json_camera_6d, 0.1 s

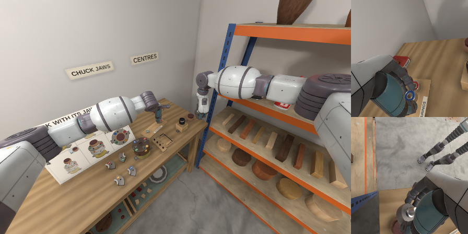R 167 -42 838, -14 26 95, 7 96 -26, 41, tips 21 26 153, 34 88 154, 9 88 155. L -123 13 838, 1 76 65, 7 64 -76, 23, tips 21 -35 153, 34 -78 155, 9 -78 154. Base. Head 2 40. Camera 643, 0 -76 -65
{"right": {"position": [0.167, -0.042, 0.838], "rotation": [0.988, -0.035, 0.151, 0.073, 0.964, -0.256], "gripper": 0.041, "thumb": [0.021, 0.026, 0.153], "index": [0.034, 0.088, 0.154], "middle": [0.009, 0.088, 0.155]}, "left": {"position": [-0.123, 0.013, 0.838], "rotation": [0.997, -0.053, 0.052, 0.074, 0.645, -0.761], "gripper": 0.023, "thumb": [0.021, -0.035, 0.153], "index": [0.034, -0.078, 0.155], "middle": [0.009, -0.078, 0.154]}, "base": [0.000, 0.000, 0.000], "head": [0.027, 0.705]}

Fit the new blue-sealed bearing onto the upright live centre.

{"right": {"position": [0.167, -0.042, 0.838], "rotation": [0.988, -0.034, 0.152, 0.073, 0.964, -0.255], "gripper": 0.027, "thumb": [0.023, 0.049, 0.148], "index": [0.032, 0.076, 0.151], "middle": [0.009, 0.078, 0.152]}, "left": {"position": [-0.076, -0.006, 0.819], "rotation": [0.999, 0.026, -0.041, -0.048, 0.646, -0.762], "gripper": 0.008, "thumb": [0.022, -0.053, 0.148], "index": [0.033, -0.069, 0.152], "middle": [0.008, -0.070, 0.151]}, "base": [0.000, 0.000, 0.000], "head": [0.027, 0.705]}
